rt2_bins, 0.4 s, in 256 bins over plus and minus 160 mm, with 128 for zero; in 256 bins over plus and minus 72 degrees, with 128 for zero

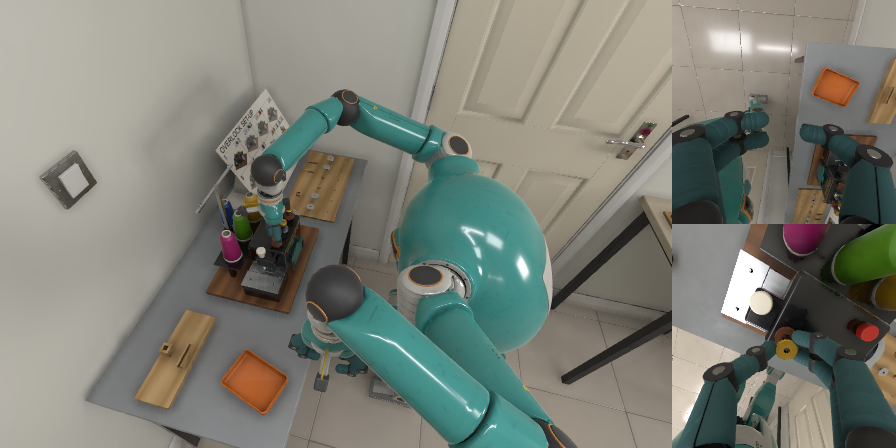R 492 92 186, 1 0 -100, 57 -82 1, 16, tips 0 -16 146, 12 17 146, -12 17 147. L 233 412 313, 1 0 -100, 100 8 1, 30, tips 0 24 129, 12 -23 131, -12 -23 131. Base. Camera 179 618 918, 17 -64 -75, -95 -30 4

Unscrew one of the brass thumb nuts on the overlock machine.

0 127 127 128 127 129 212 254 128 130 127 128 126 128 128 125 127 128 128 128 128 128 128 195 128 128 128 128 128 128 128 128 128 128 128 128
